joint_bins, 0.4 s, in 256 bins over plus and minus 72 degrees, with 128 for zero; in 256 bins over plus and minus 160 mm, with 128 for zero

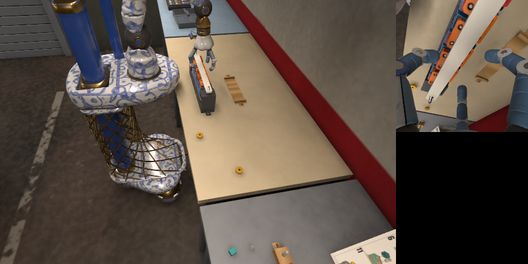R joints 0 1 -2 141 -8 35 5, 346 -29 1002, 6 -8 -99, 100 -1 6, 75, tips 0 -45 143, 39 23 143, -40 23 143. Torso joints 585. Base. Camera 115 -961 1607, 15 64 -75, 98 -19 3

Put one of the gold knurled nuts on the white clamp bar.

128 128 128 128 128 128 128 255 128 111 128 144 137 128 112 137 128 128 128 128 128
